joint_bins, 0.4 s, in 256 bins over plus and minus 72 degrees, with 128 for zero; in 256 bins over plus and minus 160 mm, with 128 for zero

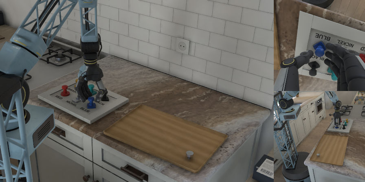R joints 21 46 22 110 -32 31 -58, 677 -44 984, 0 0 -100, 16 99 0, 38, tips 0 -32 176, 30 29 178, 0 29 178, -30 29 178. Torso joints 679. Camera -864 -718 1913, 85 25 -47, 29 -96 2

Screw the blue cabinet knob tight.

131 129 133 127 122 130 111 63 128 128 128 128 128 128 128 128 128 128 128 128 128
